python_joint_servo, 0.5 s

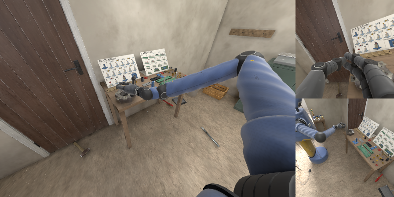R joints 100 45 -119 128 17 -43 -159, 806 21 1005, 79 60 -15, 51 -77 -38, 0, tips 0 -7 176, 15 7 177, -15 6 177. Torso joints 554. Base. Head -14 38. Camera 140 -26 1382, 76 -19 -62, -24 -97 0
arm.servo_j([1.754, 0.786, -2.082, 2.227, 0.297, -0.745, -2.782])
arm.gripper.move(0.000)
arm.move_thumb(0.000, -0.007, 0.176)
arm.move_index(0.015, 0.007, 0.177)
arm.move_middle(-0.015, 0.006, 0.177)
torso.move(0.554)
base.move(0.000, 0.000, 0.000)
head.move(-0.243, 0.663)

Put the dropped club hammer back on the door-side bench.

arm.servo_j([1.905, 0.724, -2.076, 2.209, -0.088, -0.675, -2.463])
arm.gripper.move(0.085)
arm.move_thumb(0.000, -0.065, 0.180)
arm.move_index(0.015, 0.060, 0.183)
arm.move_middle(-0.015, 0.065, 0.182)
